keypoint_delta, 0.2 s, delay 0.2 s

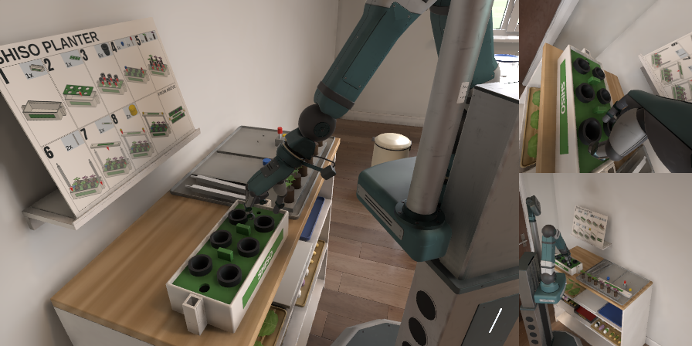R -7 473 630, -6 99 16, -95 0 -32, 28, tips 15 17 124, 15 76 126, 6 43 73. Base. Camera 1438, -2 51 86, 100 4 0

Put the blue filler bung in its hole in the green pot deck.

R500487554502504475506501495t500502500i500499500m500500501 B500500500
